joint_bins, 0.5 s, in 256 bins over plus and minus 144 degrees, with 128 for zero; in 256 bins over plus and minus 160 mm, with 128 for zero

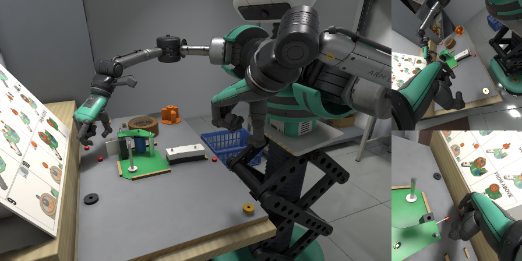R joints 101 40 -93 86 88 -51 7, 617 -88 82, -1 0 -100, 76 65 -1, 23, tips 17 20 107, 16 74 108, 6 43 74, -10 40 66, -22 39 60. L joints 123 93 -91 123 128 -83 -45, 352 271 212, 1 0 -100, -17 99 0, 24, tips 16 -20 106, 16 -74 108, 6 -43 74, -10 -40 66, -22 -39 60. Torso joints 211. Base. Camera 587 643 440, -33 -84 -43, -93 36 -1

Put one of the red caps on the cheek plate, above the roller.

125 127 127 126 126 132 128 63 128 128 128 128 128 128 128 128 128 128 128 128 128 128 128 128 128 128 128 128 128 128 63 128 128 128 128 128 128 128 128 128 128 128 128 128 128 128 129 128 128 128
